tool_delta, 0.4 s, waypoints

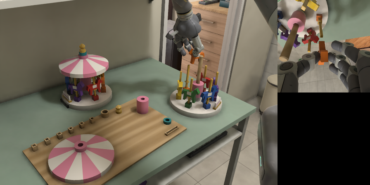R 235 411 1078, 31 91 29, -48 -12 87, 11, tips 0 -19 176, 30 25 178, 0 16 179, -30 25 178. Base. Camera 635, 0 50 87, 100 -1 0

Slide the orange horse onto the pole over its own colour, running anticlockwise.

R534500491498499499489t500506498i500501500m500492497r500500500 B500500500
